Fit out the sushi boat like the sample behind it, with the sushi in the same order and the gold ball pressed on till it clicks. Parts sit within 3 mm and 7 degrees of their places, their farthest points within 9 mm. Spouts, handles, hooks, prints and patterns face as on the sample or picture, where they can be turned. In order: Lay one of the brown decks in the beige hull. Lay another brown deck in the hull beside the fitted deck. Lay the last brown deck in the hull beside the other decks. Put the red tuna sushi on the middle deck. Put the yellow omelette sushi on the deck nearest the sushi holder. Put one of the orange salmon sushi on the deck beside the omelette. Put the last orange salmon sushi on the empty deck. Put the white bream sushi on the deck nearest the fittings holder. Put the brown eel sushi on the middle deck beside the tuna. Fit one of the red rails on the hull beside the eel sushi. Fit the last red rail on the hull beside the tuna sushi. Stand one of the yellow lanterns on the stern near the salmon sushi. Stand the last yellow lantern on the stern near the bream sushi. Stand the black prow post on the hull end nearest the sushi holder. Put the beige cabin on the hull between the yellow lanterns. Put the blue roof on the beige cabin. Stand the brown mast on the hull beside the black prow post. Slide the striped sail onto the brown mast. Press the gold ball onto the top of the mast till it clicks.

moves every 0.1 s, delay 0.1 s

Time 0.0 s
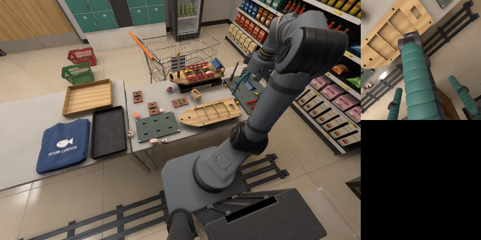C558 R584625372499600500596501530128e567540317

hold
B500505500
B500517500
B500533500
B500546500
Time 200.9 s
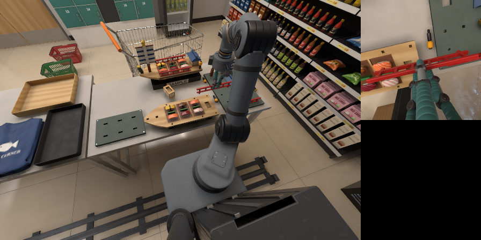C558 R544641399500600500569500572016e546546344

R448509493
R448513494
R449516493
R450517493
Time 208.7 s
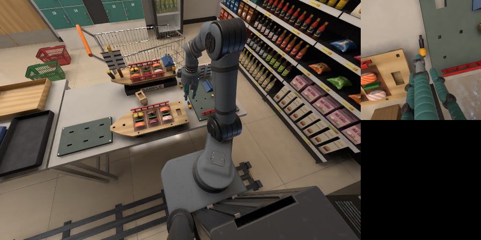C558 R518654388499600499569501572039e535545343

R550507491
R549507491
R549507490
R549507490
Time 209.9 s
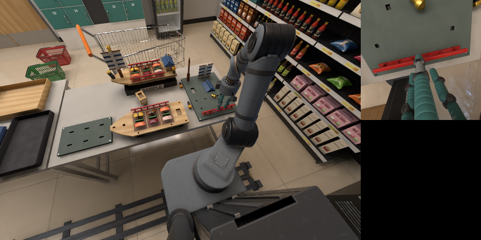C558 R564664379500600499568501573039e560547340

hold
hold
R499510501501500500500
R499521501
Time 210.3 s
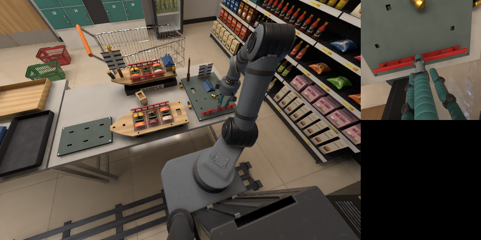C558 R564665379500600499568501573039e559548342

R499522501
R500517501
R500509500501500500500
R500503499
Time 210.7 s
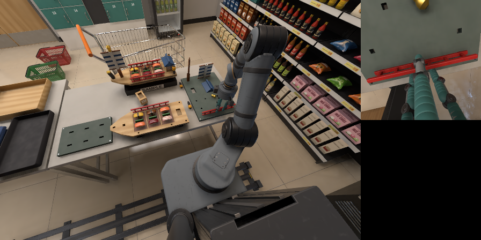C558 R564673379500600500568500573039e560551347

hold
R500499500500500500461
hold
R500500501
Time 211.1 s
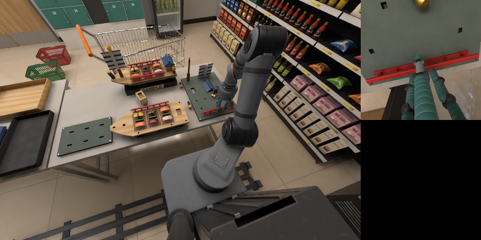C558 R564673379500600500568500573032e560551346

hold
hold
hold
hold
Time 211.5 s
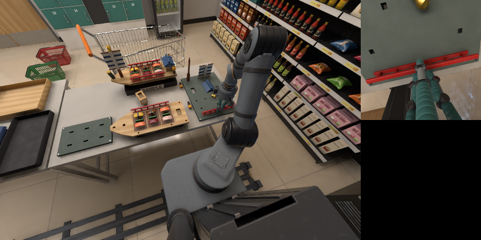C558 R564673380500600500568500573017e560551347

hold
hold
hold
R500499500
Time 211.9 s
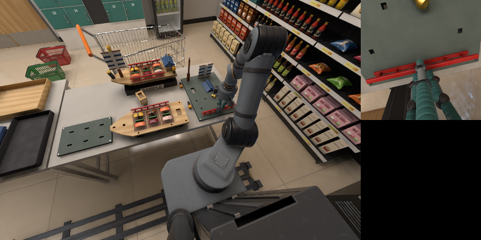C558 R564673380500600500568500573016e560551347

R500493500
R500487500
R500485500
R500487499
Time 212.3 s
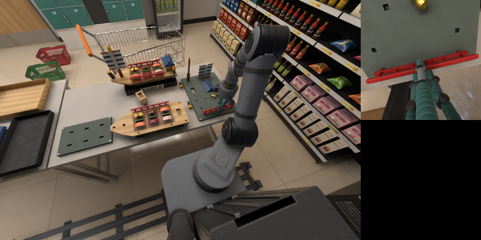C558 R564668380500600500568500573016e560549343

R500493499
R500498500
hold
hold
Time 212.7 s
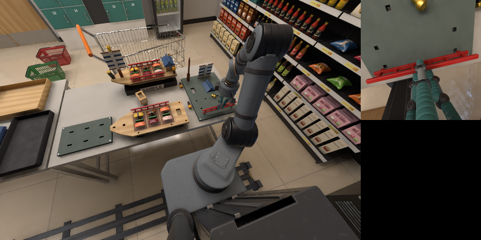C558 R564666379500600500568500573016e559548342

R489493496
R476485491
R465478486
R459476484
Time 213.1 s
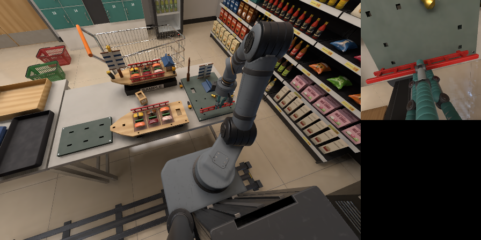C558 R553659375500600501568499573016e554544336

R456475483499501501500
R454476483
R454477482
R454478482
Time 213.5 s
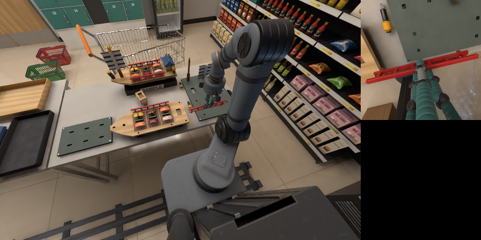C558 R533649367500600501569499572016e545539324

R453479482
R452481482
R451486482e488499491
R450492481
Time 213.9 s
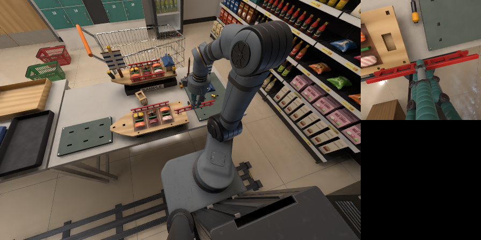C558 R515642360500600500569499572016e538538316

R450498481
R449503481
R449509481
R451513481
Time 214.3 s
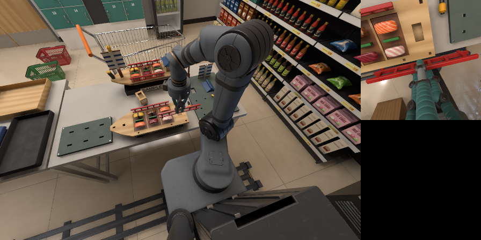C558 R493643352501600500569500572016e528538317

R452516481
R453518482
R454519483
R457519484
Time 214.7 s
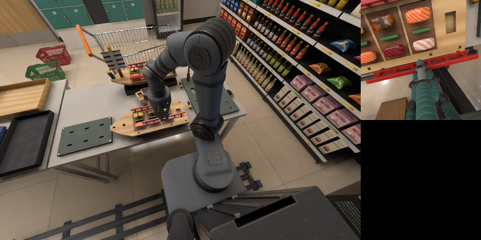C558 R470652343501600500569500572016e510539321

R466517487
R477514491500500502500
R489508496
hold
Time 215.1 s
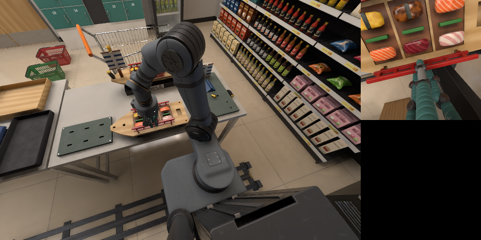C558 R461657339500600500569500572016e499541322

hold
hold
hold
hold
R502502500
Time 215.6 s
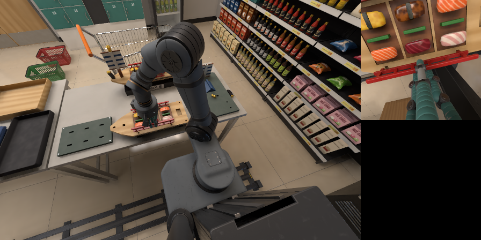C558 R461657340499600500569501572016e499541322

R503504499500500499500
R503505499
R501505499
R500505500
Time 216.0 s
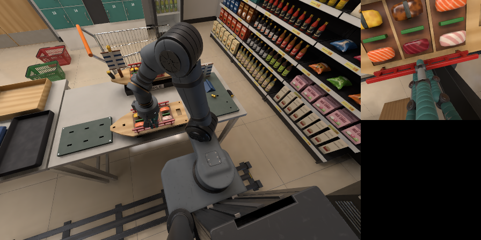C558 R462659339500600500569500572016e498542323

R500505500
R501505500
R500506500
R500506500
